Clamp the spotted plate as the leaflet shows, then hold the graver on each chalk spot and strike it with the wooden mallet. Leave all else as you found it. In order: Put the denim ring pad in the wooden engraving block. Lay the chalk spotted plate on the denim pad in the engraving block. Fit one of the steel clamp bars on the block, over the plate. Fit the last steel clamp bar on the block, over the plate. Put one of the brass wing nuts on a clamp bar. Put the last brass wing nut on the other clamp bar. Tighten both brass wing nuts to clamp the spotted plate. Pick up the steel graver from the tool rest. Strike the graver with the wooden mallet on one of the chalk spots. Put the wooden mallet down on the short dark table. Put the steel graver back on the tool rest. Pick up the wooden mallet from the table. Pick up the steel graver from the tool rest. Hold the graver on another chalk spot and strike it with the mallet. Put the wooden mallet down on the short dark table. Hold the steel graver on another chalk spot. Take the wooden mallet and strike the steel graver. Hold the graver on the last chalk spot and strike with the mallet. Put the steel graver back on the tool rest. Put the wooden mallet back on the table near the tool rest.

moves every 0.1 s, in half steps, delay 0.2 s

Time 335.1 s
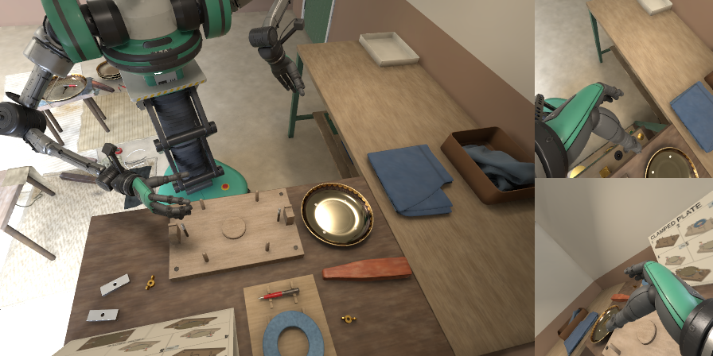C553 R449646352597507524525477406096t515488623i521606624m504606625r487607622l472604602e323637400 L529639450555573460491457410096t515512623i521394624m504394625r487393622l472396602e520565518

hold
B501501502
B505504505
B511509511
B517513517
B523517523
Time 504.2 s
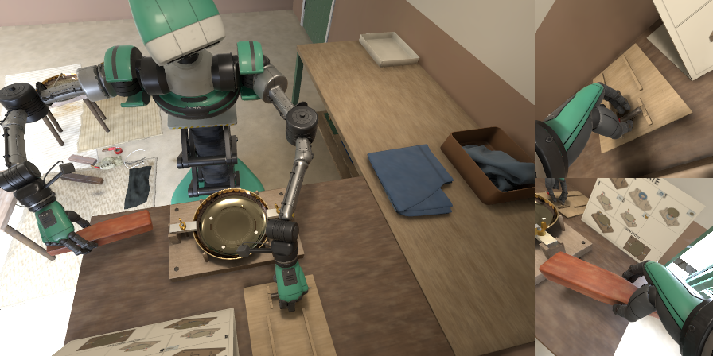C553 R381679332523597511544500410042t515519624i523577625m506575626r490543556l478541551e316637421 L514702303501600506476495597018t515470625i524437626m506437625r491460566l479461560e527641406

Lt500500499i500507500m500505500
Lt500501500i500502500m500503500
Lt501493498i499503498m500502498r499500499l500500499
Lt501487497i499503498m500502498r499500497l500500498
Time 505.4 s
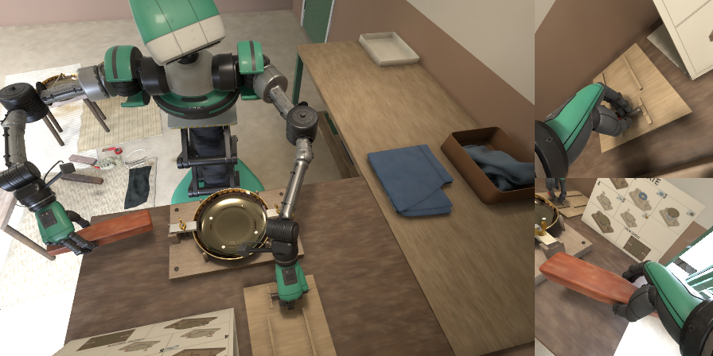C553 R381679332523597511544500410042t515519624i523577625m506575626r490543556l478541551e316637421 L514702303501600506476495597008t515465624i524443626m507442625r490460560l479461555e527641407

L500478500l500499498
L501466501
L500450503e506472503
L500442503r500499499l500499499
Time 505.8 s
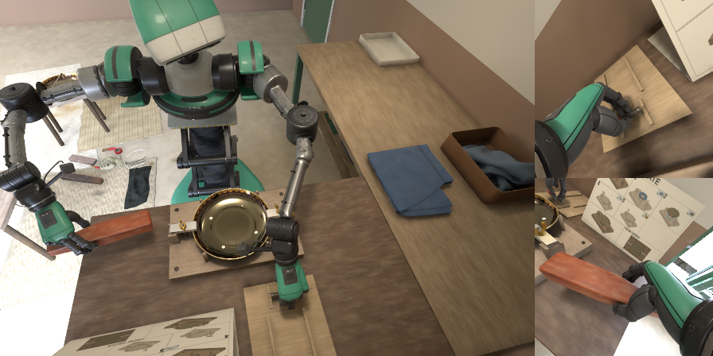C553 R381679332523597511544500410042t515519624i523577625m506575626r490543556l478541551e316637421 L514700303501600506476495597007t515465624i524443625m506442625r490459558l478460552e527640407

L499458501
hold
Lr500499499
hold
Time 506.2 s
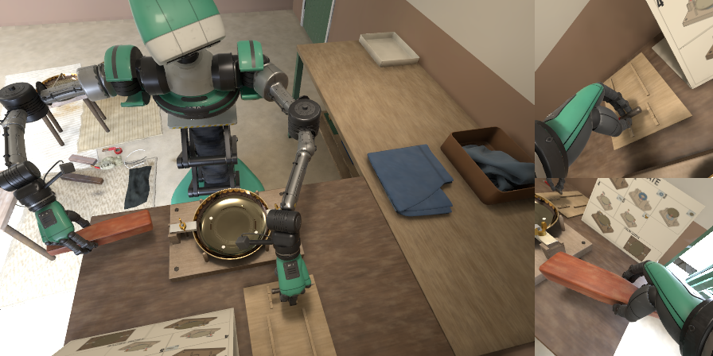C553 R381679332523597511544500410042t515519624i523576625m506575626r490543556l478541551e316637421 L514691303501600505476495597007t515465624i524443625m506442625r490458557l478459551e528635407

R504492502 L497490500500500503500
R524468505502500496500 L489450491495498513500
R546442509503500492500 L476408486491496525500
R558426512505498487500 L462392503484496542500
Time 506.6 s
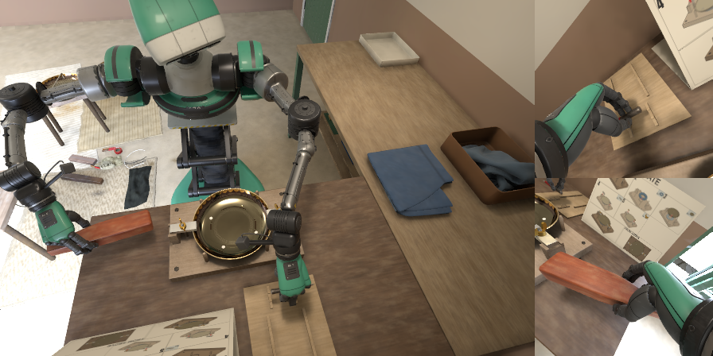C553 R382678332523597511544500410042t515519624i523576625m506575626r490543556l478541551e316637421 L514690302499600506476494597007t515465624i524443625m506442625r490458556l478459551e528635407

R558426512508496485500 L447402528479494557500e565488546
R559428511509496481500 L439420549478492567500e584504567
R558428509511496476500 L432434562477492570500e583516575
R556430508512496475500 L428452575477494570500
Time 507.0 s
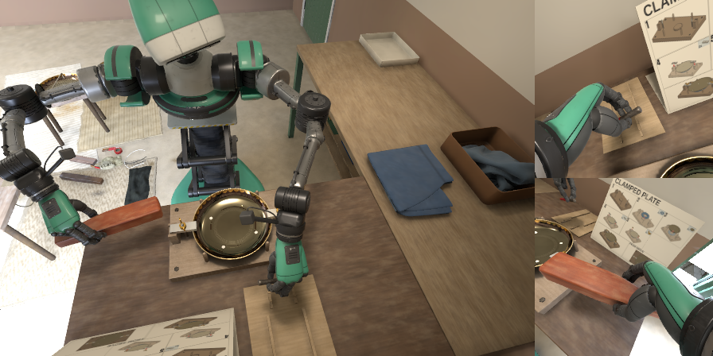C553 R393664334531594515545500411042t515519624i523576625m506575626r490543556l478541551e318635417 L504670304468595493473498596007t515465624i524443625m506442625r490458556l478459551e534632411

R558428509514496474500 L423460582476494568500
R556428511512496472500 L420474590476494568500
R556432511511494474500e518488478 L420486593478494567500
R551436508511496476500 L424500592482496560500
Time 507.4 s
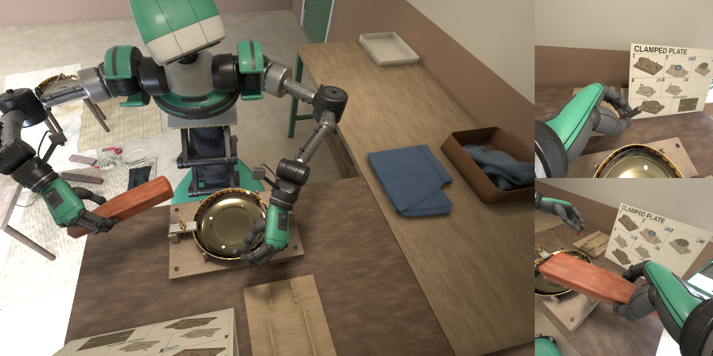C553 R407648336548584525548499412042t515519624i523576625m506575626r490543556l478541551e323634410 L486658320427563474467500594007t515465624i524443625m506442625r490458556l478459551e552638431

R548442508509496481500 L429508588484498553500
R542446507509498483500 L434516582487498545500
R541450509508498485500 L443524577489498538500e500578544
R538452509506498486500 L450530573489498532500e491586544
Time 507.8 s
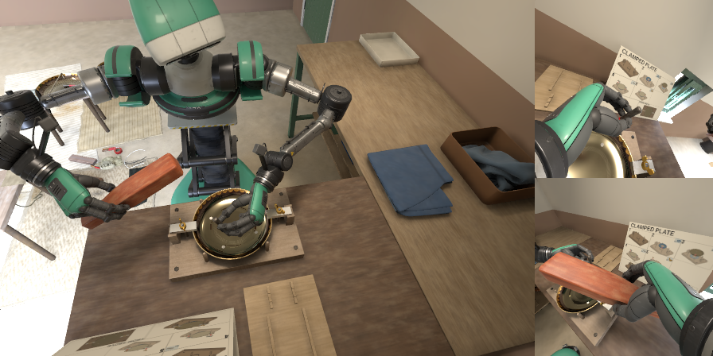C553 R418636338558575532550498414042t514519624i523576625m506575626r490543556l478541551e327631405 L471658337410529466464498593007t515465624i524443625m506442625r490458556l478459551e557649443

R541450509503498489500 L453538573491500525500e483590549
R546444509 L457552575494500517500e478588556
R546442509502500496500 L463556569497500508500
R529464508 L477540546
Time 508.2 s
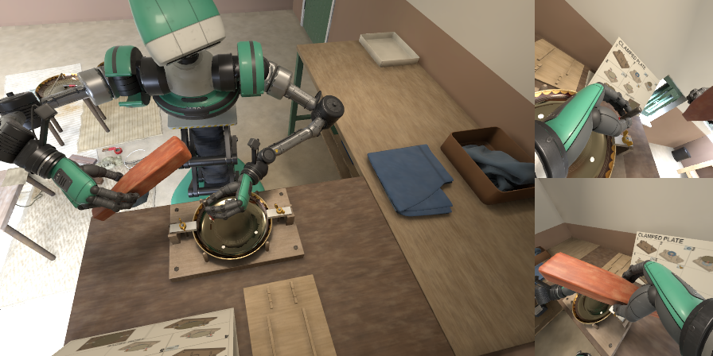C553 R425628340562570535551497414042t514519624i523576625m506575626r490543556l478541551e330630402 L462663350408511464463498593007t515465624i524443625m506442625r490458556l478459551e556662450

hold
hold
hold
R500498500
